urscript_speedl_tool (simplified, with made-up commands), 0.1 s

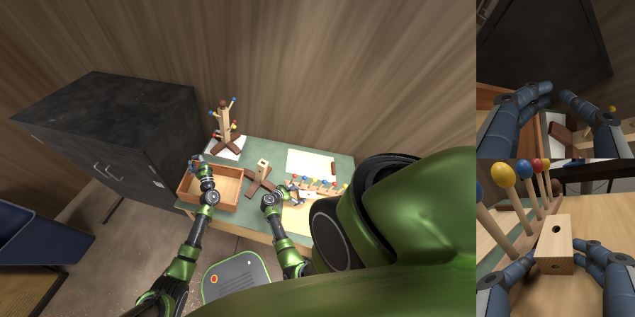R 354 844 372, 93 37 5, 3 6 -100, 42, tips 0 -29 145, 12 30 147, -12 30 147. L -233 663 484, -62 23 75, 41 -72 56, 10, tips 0 14 145, 12 -13 147, -12 -13 147. Camera 882, 0 80 60, 100 0 0

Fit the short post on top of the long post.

right: speedl(in_tool([0.000, 0.000, 0.000, 0.00, 0.00, 0.00]), a=5)
right: rq_move(206)
right: set_thumb([0.000, 0.080, -0.044])
right: set_index([0.000, -0.067, -0.030])
right: set_middle([0.000, -0.067, -0.030])
left: speedl(in_tool([0.000, 0.000, 0.000, 0.00, 0.00, 0.00]), a=5)
left: rq_move(235)
left: set_thumb([0.000, 0.000, 0.000])
left: set_index([0.000, 0.000, 0.000])
left: set_middle([0.000, 0.000, 0.000])
